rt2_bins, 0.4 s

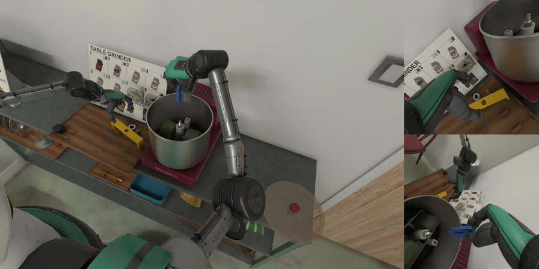R 584 -43 372, 40 6 -91, 7 99 10, 4, tips 15 36 124, 24 54 125, 6 55 125, -10 43 56, -22 42 51. L 536 190 185, -5 -9 -99, -97 26 3, 66, tips 15 -6 125, 24 -87 125, 6 -87 125, -10 -40 66, -22 -40 59. Base. Camera 68 -275 833, 60 16 -78, 34 -94 8

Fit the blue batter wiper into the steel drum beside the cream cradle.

0 148 120 69 113 124 129 255 128 128 128 128 128 128 128 128 128 128 128 128 128 128 128 132 133 86 142 118 119 80 128 128 128 128 128 128 128 128 128 128 128 128 128 128 128 128 128 128
